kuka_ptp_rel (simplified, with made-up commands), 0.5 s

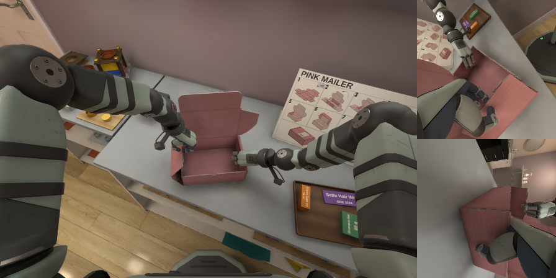R joints 99 21 7 94 -41 5 -129, 511 -129 33, 59 11 -80, -10 99 6, 4, tips 15 32 103, 20 47 104, 4 49 103, -10 49 102. L joints 120 7 26 93 12 -25 -84, 491 94 123, -2 36 -93, -9 93 36, 0, tips 14 -26 91, 17 -39 90, 5 -38 53, -8 -36 48. Torso joints 767. Base. Head 0 54. Camera 123 0 711, 58 0 -81, 0 -100 0

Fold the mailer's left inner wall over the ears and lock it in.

R: PTP_REL {A1 0.04, A2 0.00, A3 -0.02, A4 0.08, A5 -0.01, A6 0.04, A7 -0.04}
R: GRIP(0.3)
L: PTP_REL {A1 -0.75, A2 -4.56, A3 1.10, A4 -2.78, A5 2.05, A6 -1.42, A7 2.47}
L: SET_ring({ring_x 0.0, ring_y -1.7, ring_z -1.7})
